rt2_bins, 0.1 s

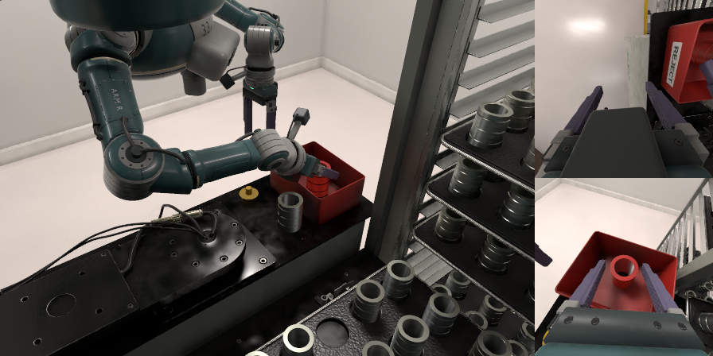R 393 -90 155, 38 68 -62, 88 -48 0, 67. L 241 12 153, 0 -11 -99, 70 -71 7, 80. Camera 405 -831 701, -13 78 -62, 99 17 0

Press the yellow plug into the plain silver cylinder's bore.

0 118 124 140 127 129 131 140 128 128 128 128 128 128 0
